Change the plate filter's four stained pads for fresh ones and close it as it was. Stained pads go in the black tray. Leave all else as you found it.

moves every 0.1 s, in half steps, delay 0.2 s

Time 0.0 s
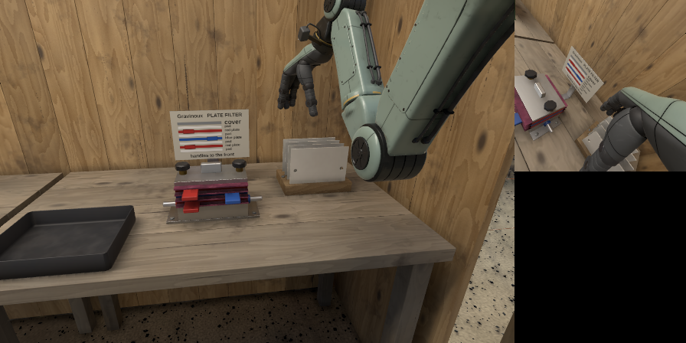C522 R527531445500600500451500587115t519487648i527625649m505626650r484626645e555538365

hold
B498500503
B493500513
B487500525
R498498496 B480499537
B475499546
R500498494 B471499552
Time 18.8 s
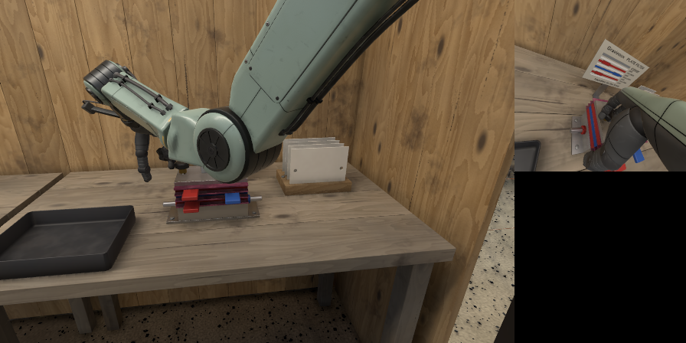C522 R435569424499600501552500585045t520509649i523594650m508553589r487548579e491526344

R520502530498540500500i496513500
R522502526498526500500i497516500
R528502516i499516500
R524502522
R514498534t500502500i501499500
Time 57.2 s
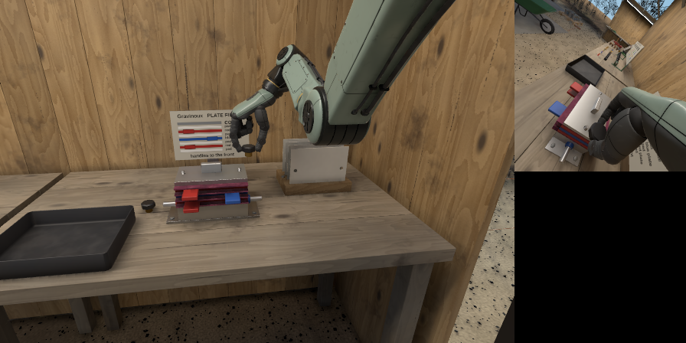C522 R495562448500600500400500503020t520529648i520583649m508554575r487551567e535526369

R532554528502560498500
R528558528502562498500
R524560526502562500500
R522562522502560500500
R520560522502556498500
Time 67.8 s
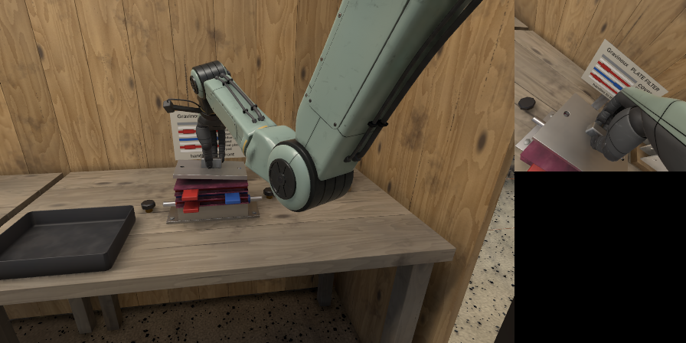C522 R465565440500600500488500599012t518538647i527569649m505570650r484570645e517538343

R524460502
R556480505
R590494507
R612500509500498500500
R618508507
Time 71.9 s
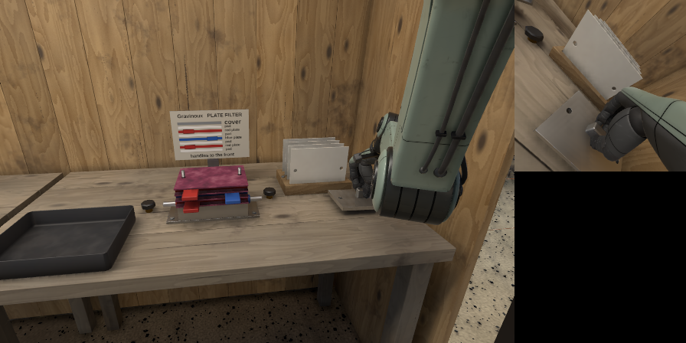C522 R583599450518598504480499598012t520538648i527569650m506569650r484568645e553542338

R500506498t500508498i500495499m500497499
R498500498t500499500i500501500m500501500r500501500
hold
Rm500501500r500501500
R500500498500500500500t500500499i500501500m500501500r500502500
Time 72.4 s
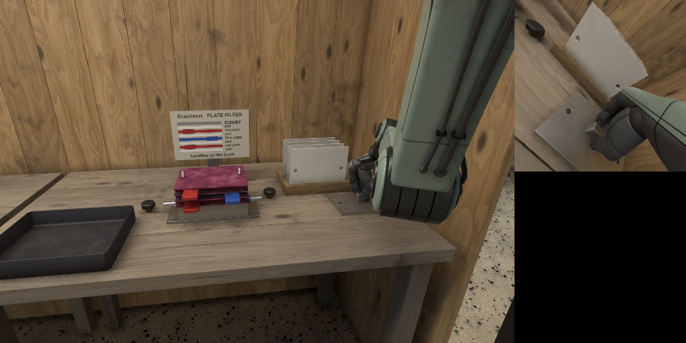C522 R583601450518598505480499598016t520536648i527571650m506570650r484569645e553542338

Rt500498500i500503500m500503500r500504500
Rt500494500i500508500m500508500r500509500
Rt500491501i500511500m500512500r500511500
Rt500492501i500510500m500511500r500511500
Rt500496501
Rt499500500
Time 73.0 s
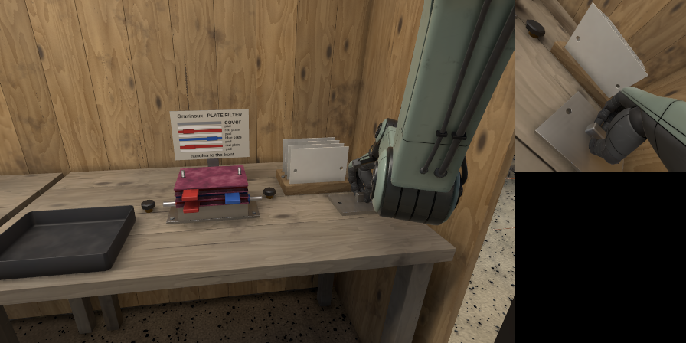C522 R583601450518598505480499598032t520529648i527581650m506580650r484580645e553542338

Rt500501500m499501500
Rr500501500
R500502500
hold
hold
hold
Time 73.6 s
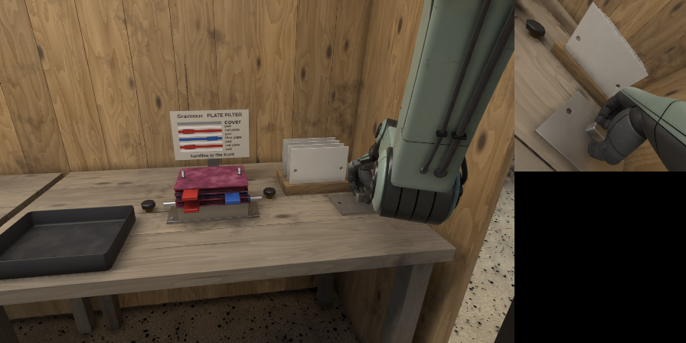C522 R583602450518598505480499598038t520527649i527585650m505585650r484585645e553542338

R500478498
R500456498t500502500i500498500m500498500r500499500
R496442498500498500500t500505500i500495500m500494500r500496500
R488436494498496498500r500492500
R464434484496486492500t500504500i500495500m500494500r500496500
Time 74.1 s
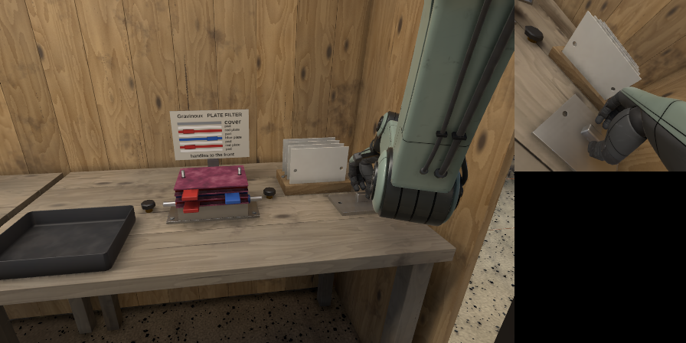C522 R583594449518598505480499598034t520529649i527583650m505583650r484584645e553542338

R440438473494472484500t500504500i500495500m500495500r500496500
R428448467492460478500t500504500i500495500r500496500
R424460465492450472500t500504500
R426470467492444470500t500503499m500498499
R428476467490444470500t501510497i500494498m500496498
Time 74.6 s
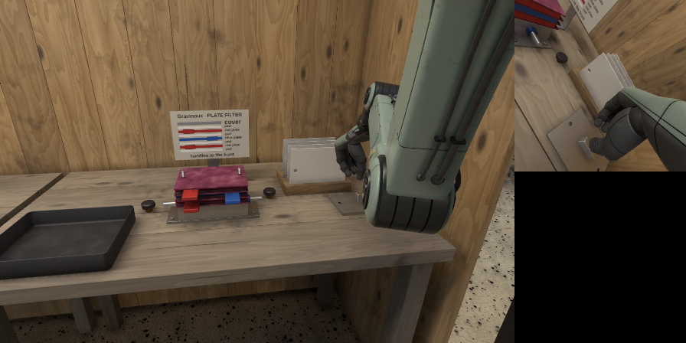C522 R568578442534594509453509588020t520536649i527575650m505575650r484576645e548544333

R428480467490444470500t500499500i500499500m500499500
R426482465492444470500t500504499i500497499m500499500
R426484463494444472500t500508498i500495499m501498500
R426486463494442472500t499498501i500503500m500501500
R426490463494442472500i500504501
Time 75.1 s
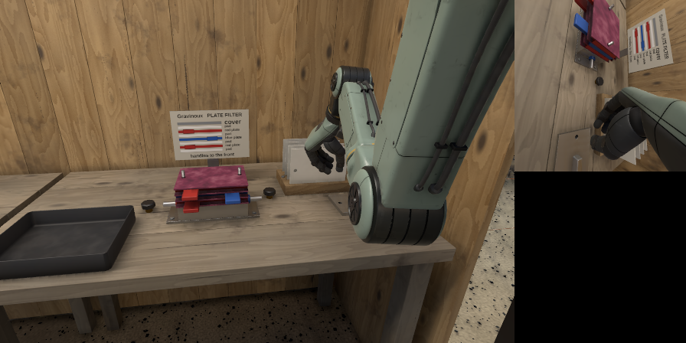C522 R549571434551582526421533552010t520543647i527570649m505573649r484575645e542545328

R426492463494442472500
R428494463496444472500
R428494465496444472500
R426496465498442472500
R426498465498442472500
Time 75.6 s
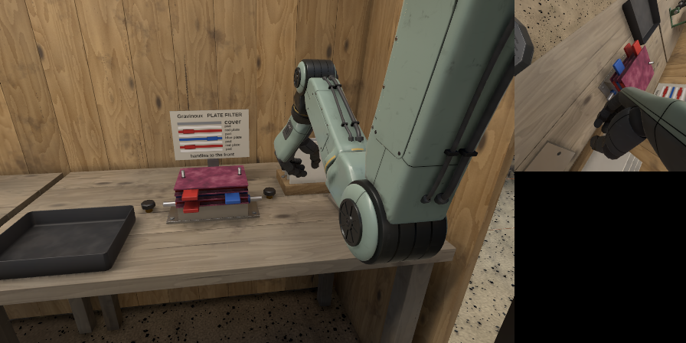C522 R529568425550569552418557504017t519538648i527574650m505574649r484575645e538546322

R428498467498442474500
R428500467498444474500
R430502469498444474500
R428504471500442474500
R428506473500442474500
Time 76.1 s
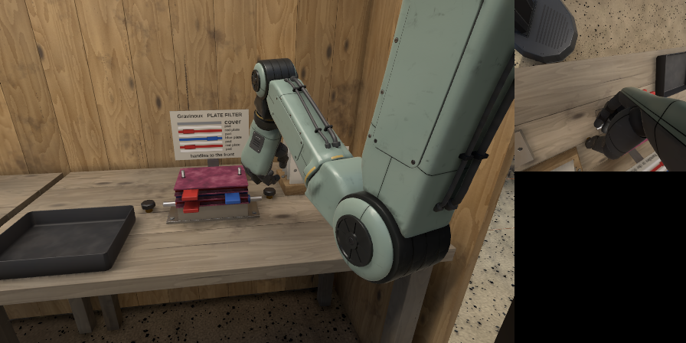C522 R508567416531558576446576464017t519538648i527574650m505574649r484575645e536547317

R428508473500444474500
R424510477500444476500
R420514481500444476500
R418522491500454480500
R422530501500468486500
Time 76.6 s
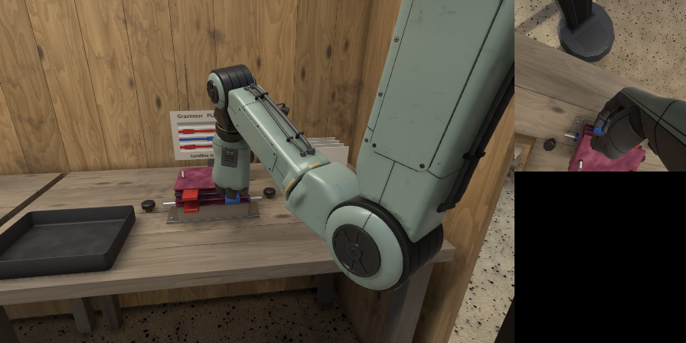C522 R486570410500553585492585448017t519538648i527574650m505574649r484575645e533547316

R446528513500482494500
R472522518498492498500
R490512512
hold
hold
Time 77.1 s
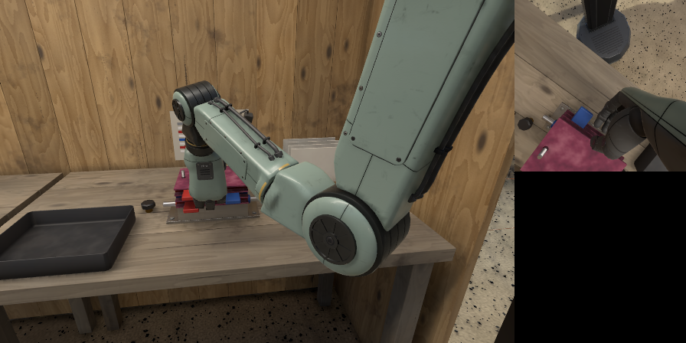C522 R472576412490553584507585447017t519538648i527574650m505574649r484575645e527546320

hold
R500506516
R498510530
R498510532
R498508528
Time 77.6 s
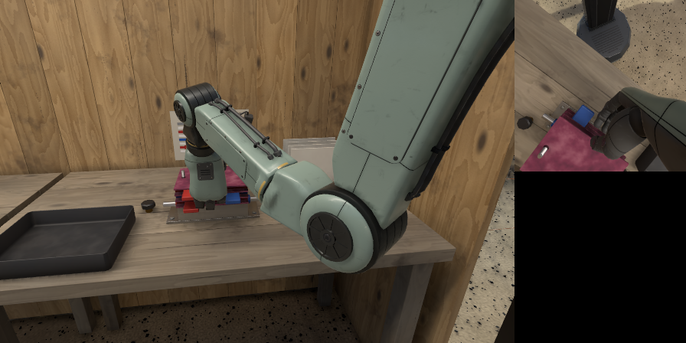C522 R472577415490553584507585447017t519538648i527574650m505574649r484575645e526545322

R498504522
R498498518502500500500
R498490510508500502500
R500482504516500502500
R500478500526500502500
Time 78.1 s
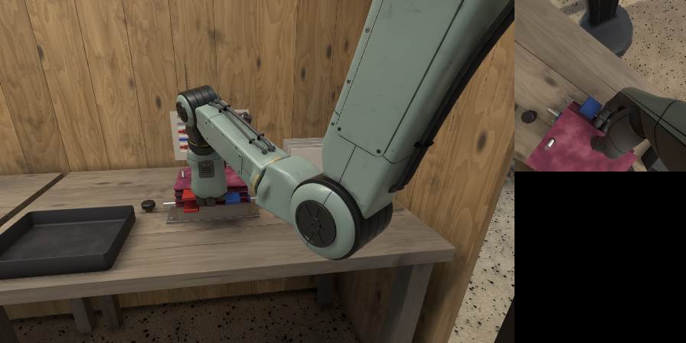C522 R471577421490551585506586449018t519538648i527575650m505575650r484575645e524544325

R500478498532500504500
R500482498530498504500
R500486504526498502500t500502500i500499500m500499500r500499500
R498492510516500502500t500505500i500496500m500495500r500496500
R498496516508500502500i500498500m500499500
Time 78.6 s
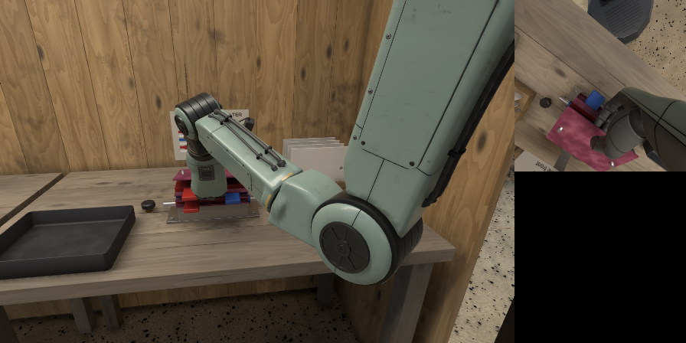C522 R471571422488528595504596473017t519538648i527575650m505575650r484575645e531547316

Rt500504500i500501500m500501500r500496500
Rt500504500r500496500
R500500500t500504500r500501500
Rt500504500r500501500
Rt500504500
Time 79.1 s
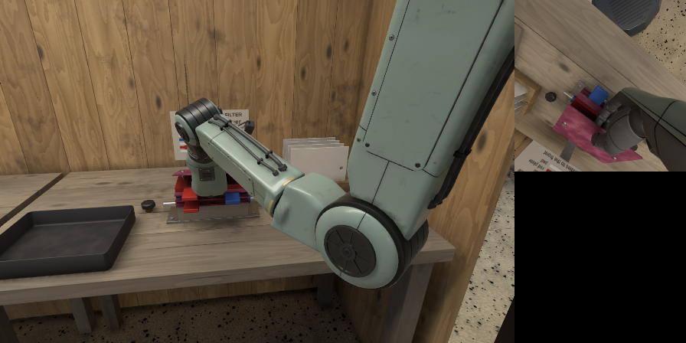C522 R471571424488524596503597476010t519545649i527575650m505575650r484570645e531547316

Rt500504500
Rt500501500i500499500
Rt501507497i500494498m501497499r500499500
Rt502519492i499487496m501493498r500497499
Rt504529485i499482493m501490496r501495498
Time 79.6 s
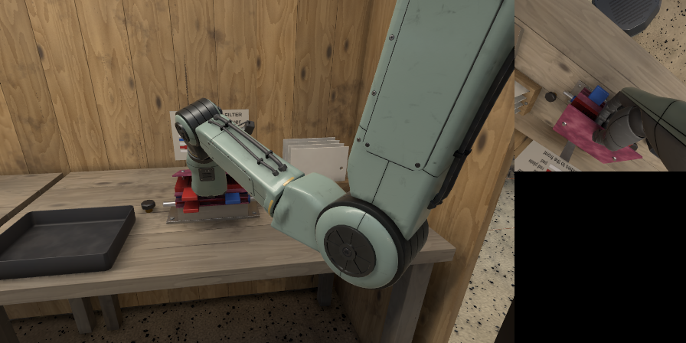C522 R471571424488524596503597476004t520550648i527573650m505574650r484572645e531547316

R500498500504500498500t504529485i499482493m500491496r501495498
R500498498514500494500
R498496496522500492500
R498490494524498492500i500482493
R500480496520498494500
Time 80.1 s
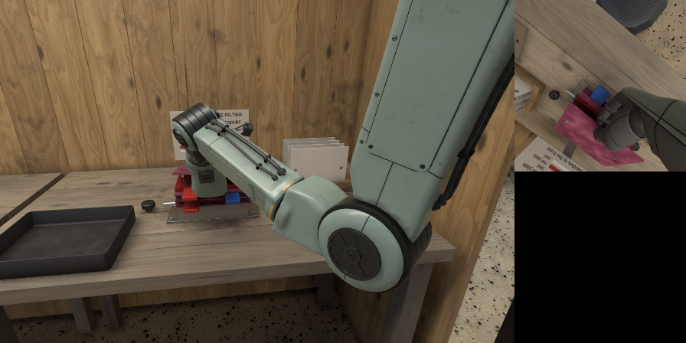C522 R471570424489516598507599485000t520554646i526571649m505571648r484569644e532547314

R500464498
R494456498
R480460494
R456470488
R426480477
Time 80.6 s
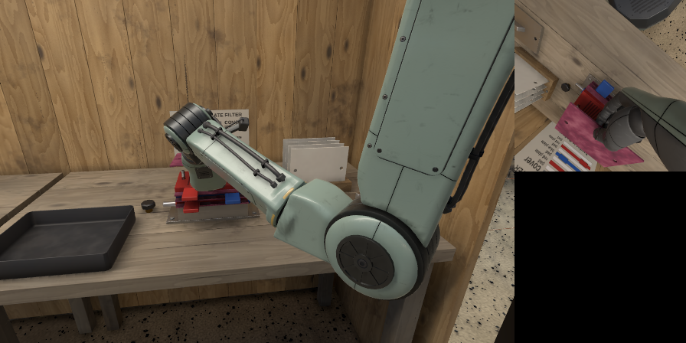C522 R469561423488508599509599494000t520554646i527571649m505571648r484569644e531547314

R404488469496500498500
R394494463488496498500
R390498459484494498500
R390504457482494496500
R390508457482494496500
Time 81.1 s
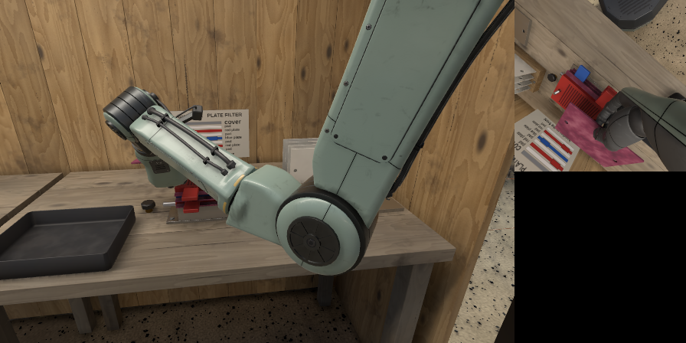C522 R443558414486515598511598487000t520554646i527571649m505571648r484569644e515543321

R392510455482492498500t503527486r500498500
R395514453482492498500
R397518453480494498500
R397522453480494498500
R399528451482492498500
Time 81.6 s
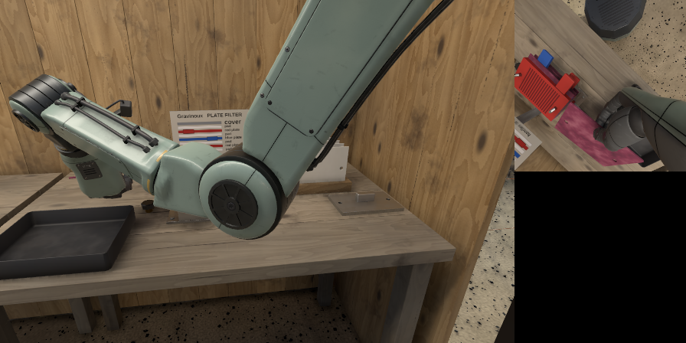C522 R413562401482532593516594471000t520554646i527571649m505571648r484569645e492533325

R409536451486494498500r500497499
R422542457492496500500
R440544465
R462540478496498502500
R482532490
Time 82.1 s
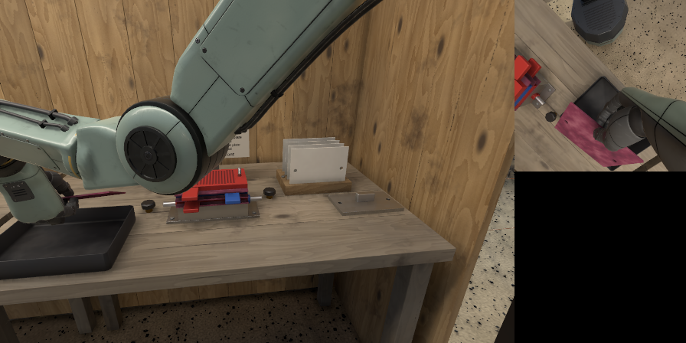C522 R390573388480541589519591463000t520554646i527571649m505571648r484569645e473520325

R496518498
R502506502500498500500
hold
hold
R502514504492498500500
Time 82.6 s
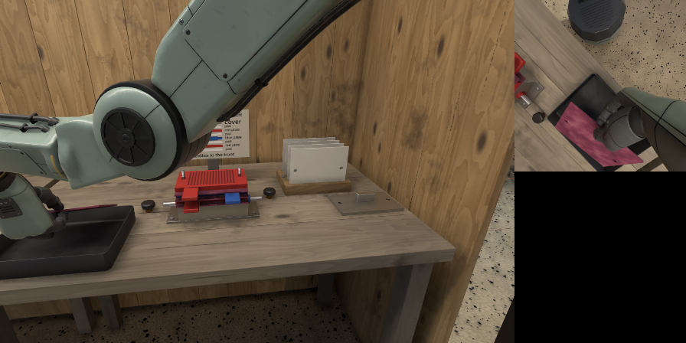C522 R387577387479542588519590462000t520554646i527571649m505571648r484569645e471517325

R504528508486496498500t502526487i500481492r500497499
R504530510486496498500
R502528510488496498500t501520491i500486495m500495498r500498499
R500524506492498500500t500507497i499495498m500498499r500499500
R500518500t500500499i499500500m500501500r500501500
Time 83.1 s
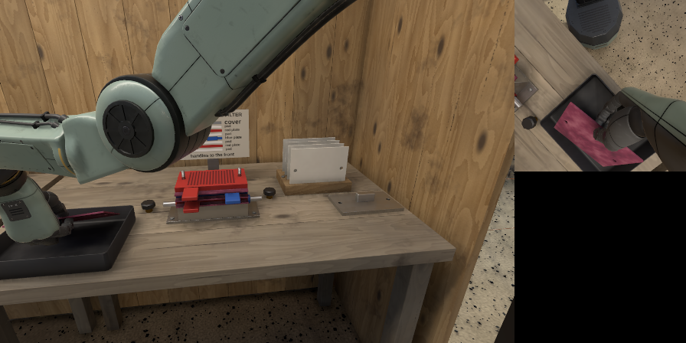C522 R388584389478551583522586453000t520554647i528571649m505571648r484569645e470515329

Rt500500499i499501500
R502500498t500500499i500501500m500501500r500502500
R504494488t500500499i500501500m500501500
R506488478t500498500i500503500m500503500r500503500
R508482470t500490501i500506500m500506500r500506500
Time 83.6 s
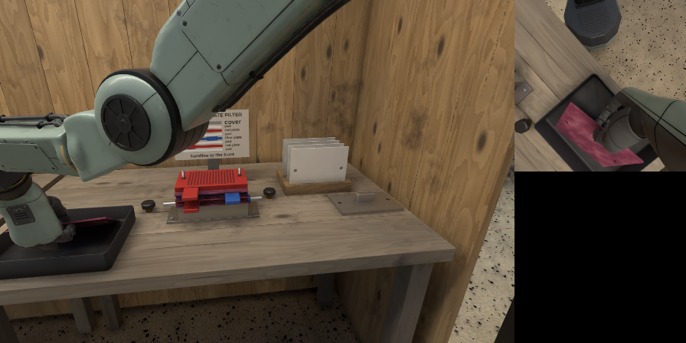C522 R388586388477552582522585452003t520551646i527574649m505572649r484571645e470516328

R508480468t499487502i500508500m500506500
R510484470t499488502i500507500m500505501
R508488478i500503500
R504494488t500496501i500499501
Ri500497500m500499500
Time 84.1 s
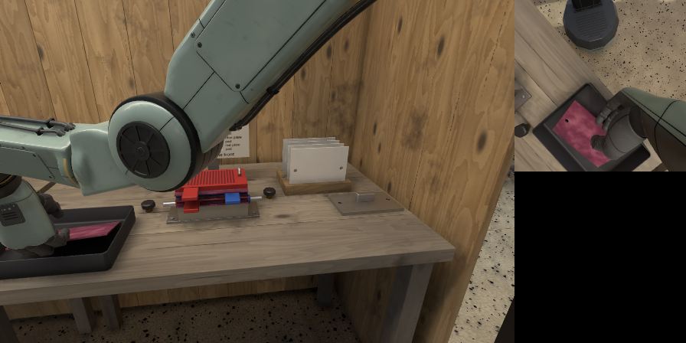C522 R390582380477552582522585452024t519538648i527583649m505580650r484577645e475521324

Ri500496500m500498500
Ri500496500m500497500
R500496500
R500482498i500498500
R504466496t500497500i500501500m500502500r500503500
R514460504500504502500t500494500i500505500m500506500r500506500
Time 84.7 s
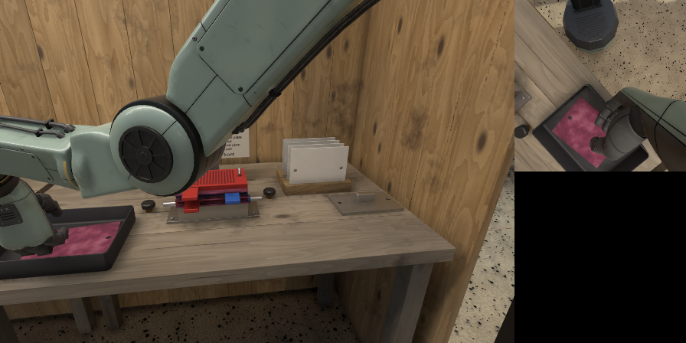C522 R390581380477552582522585452022t519536649i527578650m505577650r484577645e475521324

R524462516500512504500t500491500i500509500m500509500r500509500
R536468530500526510500t500489500i500511500m500510500r500511500
R544474538500540518500t500489500i500511500m500511500r500511500
R546482541498550522500t500489500i500511500m500511500r500511500
R540486538498556524500t500489500i500511500m500511500r500511500
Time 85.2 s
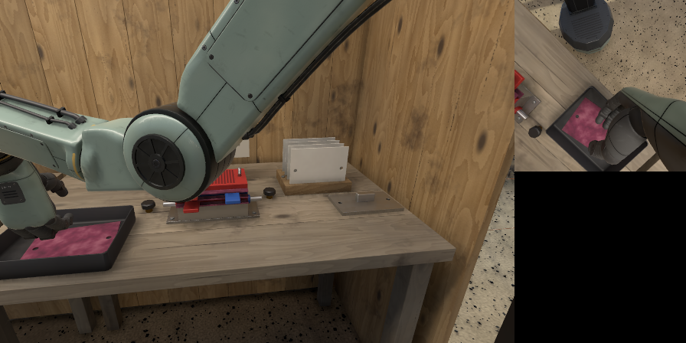C522 R397571384486551585509586449043t519525649i527588650m505587650r484588645e480525326

R536488536500558526500t500488500i500511500m500511500r500511500
R536488536500558526500t501488500i500511500m500511500r500511500
R538490536500556526500t501488500i500511500m500511500r500511500
R538490538500556526500t500489500i500511500m500511500r500511500
R538492538498556528500t500489500i500511500m500511500r500511500
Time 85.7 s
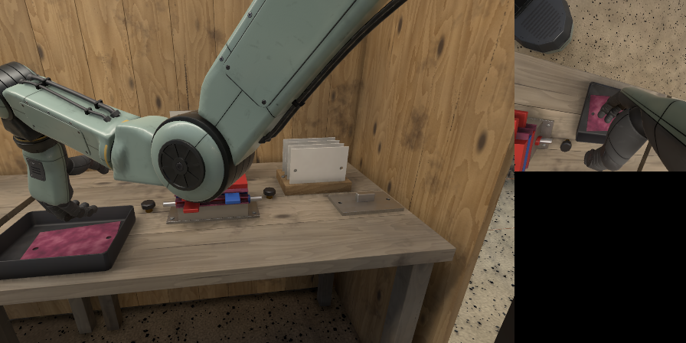C522 R409567395519554582462581456078t519508649i527605650m505605650r483605645e484527331

R538492538498556528500t500489500i500509500m500511500r500510500
R540492538500556526500t500489499i500506500m500511500r500509500
R540492538500556526500t500490498i500510498m500511499r500511499
R542494538500556528500t500491496i500510496m500510497r500511497
R542494540500554528500
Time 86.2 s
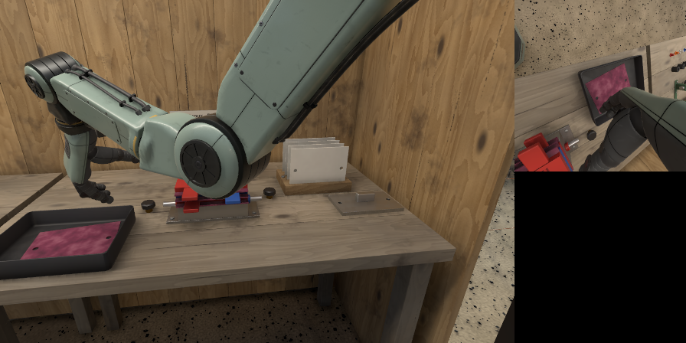C522 R421565404544564564425565486113t519489648i527621650m505623650r483622645e489529336

R542494540500554528500i500504498
R544494540500556530500i500504498
R546496539500554530500
R546498539500554530500
R546498541500554530500
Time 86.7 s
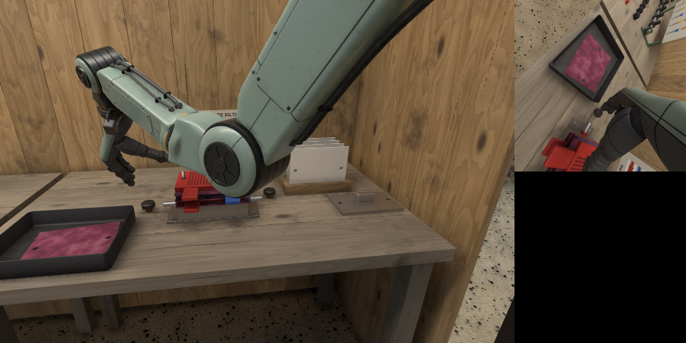C522 R434564415551578536414542530115t519483646i527626649m505631647r483632642e497531340

R548500541500554530500
R548500539500554530500
R548500537502554530500
R550502537502552530500
R550504537502552532500
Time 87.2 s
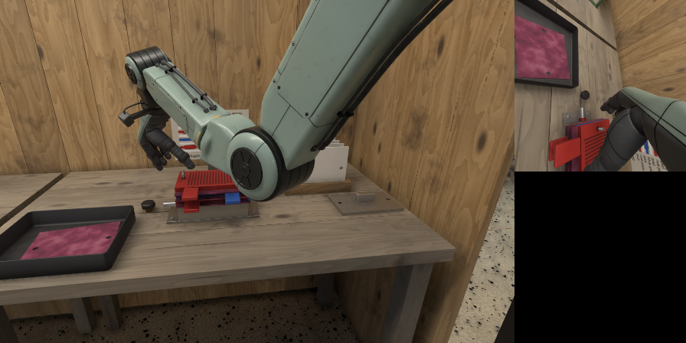C522 R446565425537592511433519572115t519482645i527625649m505631647r483632642e506534342

R552508537502552532500
R554512537502552532500
R558520539502546528500
R556526539504536522500
R540530528502522514500
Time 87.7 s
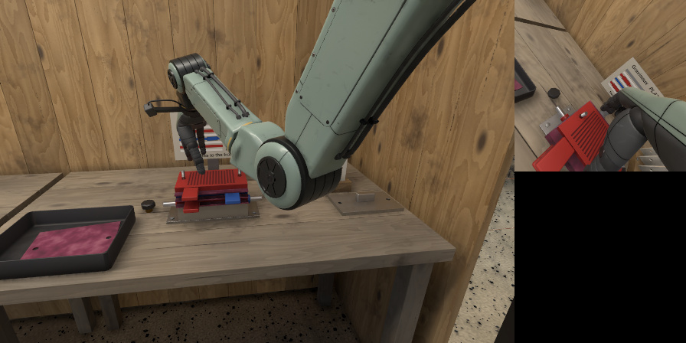C522 R459568434509600500473503596115t519482645i527625649m505631647r483632642e516538341

R522530516502510506500
R510518506502504502500
hold
hold
hold
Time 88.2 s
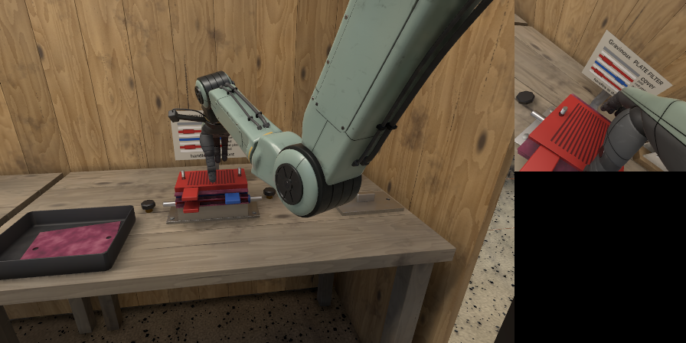C522 R467574440499600500488500599115t519482645i527625649m505631647r483632642e519539340

R496512500
R494524500
R494528500502500500500
R496524500
R498518500
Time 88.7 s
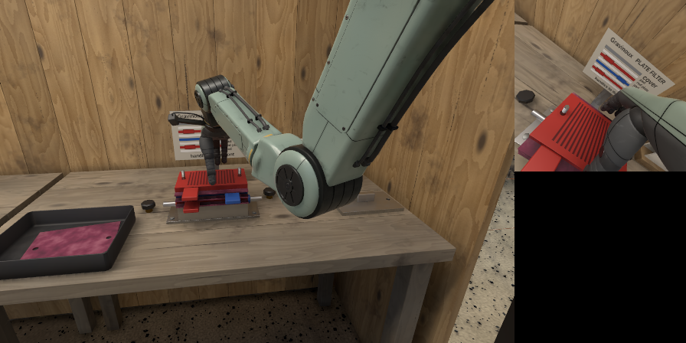C522 R466577440500600500488500599115t519482645i527625649m505631647r483632642e519540339

R500514500
R500508498i501506497
Ri501507496
Ri501507495
Rt500501501i500501500m501498501r500499501
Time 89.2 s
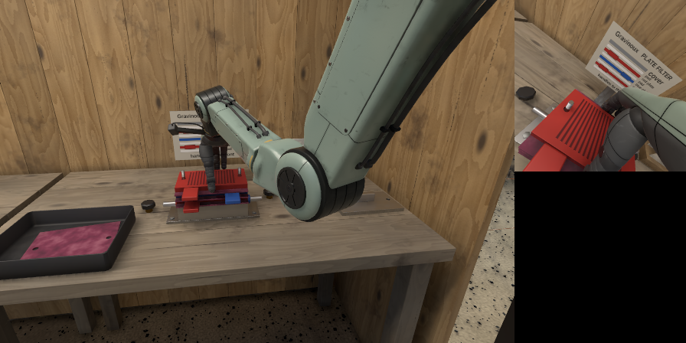C522 R466581440500600501488499599115t519482645i527627648m505631647r483632642e520540339

Rt500505503i500496502m501495503r500495503
Rt500508504i500498501m500492503r500492503
Rt500511503i500499500m500489502r500490502
R500502500t500511502m500487501r500489501
Rt500499500i500498501m500501500r501499500
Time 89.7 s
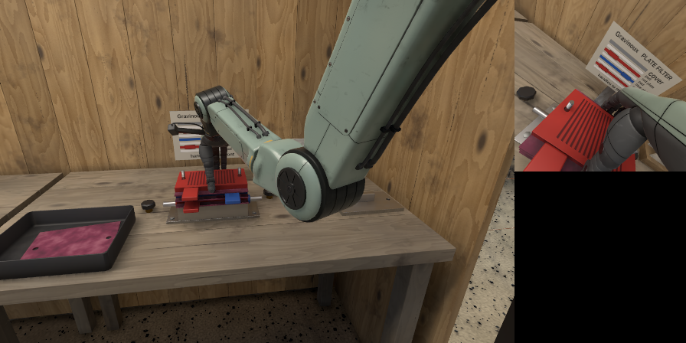C522 R466581440500600502488498599115t519487647i527628648m505627649r483626645e520540339

Rt500513503i500491503m500497501r501497501
Rt500529505i499483505m500494502r501495501
Rt501541504i499479504m500489501
Rr500493501
Rt500539504i500477505m500486501
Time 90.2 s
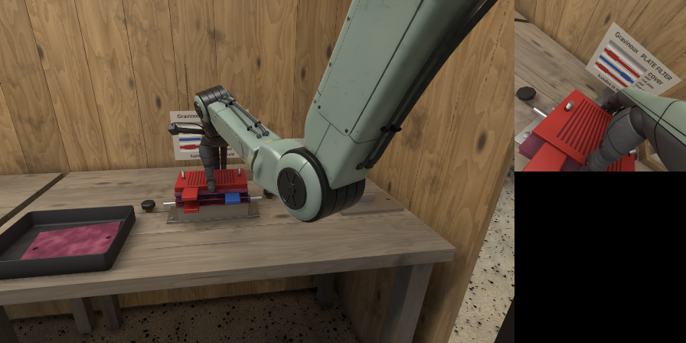C522 R466581440500600501488499599115t520489648i527625649m505625650r484624645e520540339

Rr501492502
Ri500478505
Rm501488501
hold
R500502498t499540504r500494501
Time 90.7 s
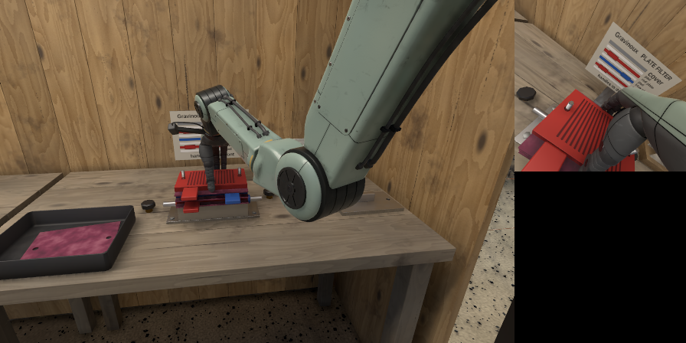C522 R466581440499600501488498599115t520490648i527625649m505624650r484624645e520540339

R500494498500498498500
R500480498
R500458500500498500500
R500440500
R500428500
R502422498
R506422490
